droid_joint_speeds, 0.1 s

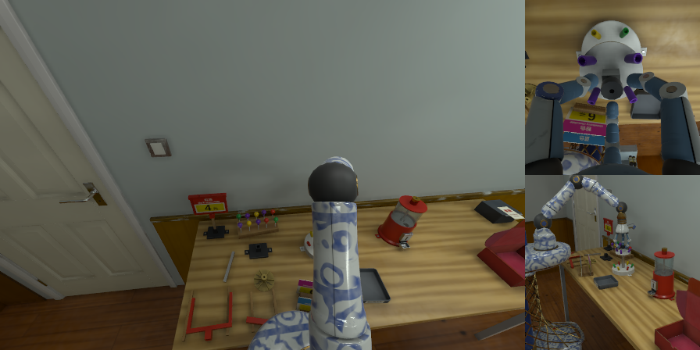R joints 4 40 -28 92 22 53 84, 525 -205 186, 0 -1 -100, -56 -83 1, 43, tips 0 -29 147, 26 15 146, -25 15 147. Torso joints 586. Base. Camera 27 141 846, 80 -9 -59, -12 -99 0

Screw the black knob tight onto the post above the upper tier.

[0.35, -0.04, 0.48, -0.08, -0.40, 0.04, -1.80, 0.70, 0.000, 0.000, 0.000, 0.000, 0.000, 0.000, 0.000, 0.000, 0.000, 0.000, 0.000, 0.000, 0.00]
